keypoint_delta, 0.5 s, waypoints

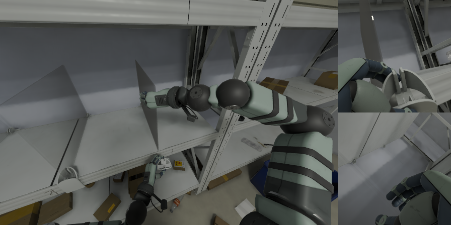R -66 205 384, -33 24 91, -93 10 -36, 24, tips 13 21 105, 18 58 105, 3 58 105, -10 58 102. L -32 520 297, 53 49 69, 25 69 -68, 44, tips 13 -11 104, 21 -68 105, 5 -66 105, -9 -36 47. Base. Head -22 36. Camera 1552, 0 58 81, 100 0 0

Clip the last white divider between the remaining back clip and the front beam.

R500500500490501496511499504t500507500i500496500m500493500r500494501 L500500500496490510503510490t503464489i497517497m500517495r500500500 B500500500 E501500
